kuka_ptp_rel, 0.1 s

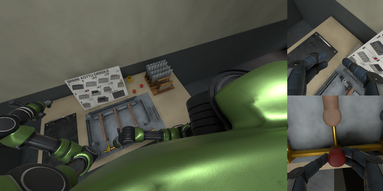R joints -68 -17 122 15 -68 157, 182 95 54, -1 -1 -100, -1 -100 1, 24, tips 0 -19 144, 12 22 146, -12 22 146. L joints 36 10 139 43 -106 110, 482 415 330, 47 31 -83, 62 -78 6, 30, tips 0 24 145, 12 -23 147, -12 -23 147. Torso joints 657. Base. Camera 93 -24 844, 44 -19 -88, -39 -92 0

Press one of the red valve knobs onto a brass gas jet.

R: GRIP(9.5)
R: SET_thumb({thumb_x 0.0, thumb_y -11.0, thumb_z 6.4})
R: SET_index({index_x 0.0, index_y 9.2, index_z 3.6})
R: SET_middle({middle_x 0.0, middle_y 9.1, middle_z 3.5})
L: GRIP(29.6)
